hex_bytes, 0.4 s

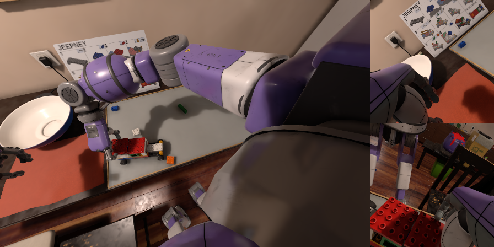R -261 464 155, 10 100 2, 11 1 -99, 35, tips 15 12 113, 15 81 113, 6 45 63, -10 43 56. L -521 409 71, 0 100 0, 19 0 -98, 24, tips 15 -27 124, 24 -67 126, 7 -66 125, -10 -40 66. Base. Head -41 61. Camera 585, 0 87 48, 100 0 0

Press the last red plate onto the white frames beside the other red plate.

80A7FF818800800800CB0800800800800800800800800800800800800800800800800800800BEE800800800800800800800800800800800800800800800800800
